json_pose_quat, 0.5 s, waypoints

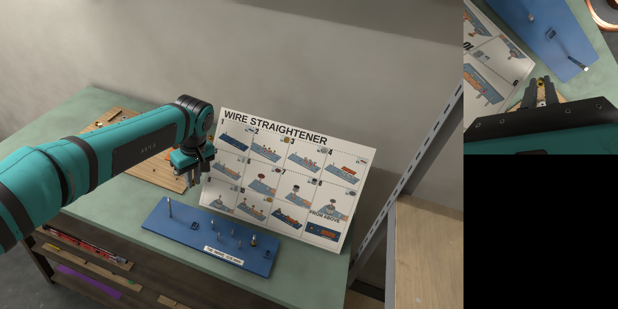R 575 -277 104, 0 1 -100, -62 79 0, 15. Camera -41 -347 763, 74 -4 -67, 1 -100 7
{"arm": {"position": [0.575, -0.277, 0.104], "rotation": [0.004, -0.325, 0.946, 0.003], "gripper": 0.015}}

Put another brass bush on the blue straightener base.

{"arm": {"position": [0.436, -0.402, 0.094], "rotation": [0.000, -0.325, 0.946, 0.002], "gripper": 0.008}}
